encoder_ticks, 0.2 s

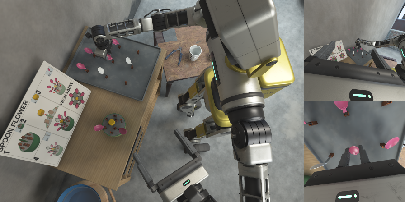R joints 40 28 -27 62 37 -92 33, 523 -324 61, 0 0 -100, -43 -91 0, 27. L joints 6 74 40 124 -43 63 -34, 332 234 578, 43 -89 -16, -90 -40 -19, 110. Torso joints 475. Base. Camera 356 283 1113, -4 -29 -96, -99 12 0
2502,2361,1739,2752,2472,997,2425,27,2122,2886,2498,3456,1556,2759,1666,110,475,0,0,2048

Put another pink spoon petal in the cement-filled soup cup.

2505,2366,1742,2770,2476,979,2431,17,2122,2886,2498,3457,1556,2760,1666,110,475,0,0,2048
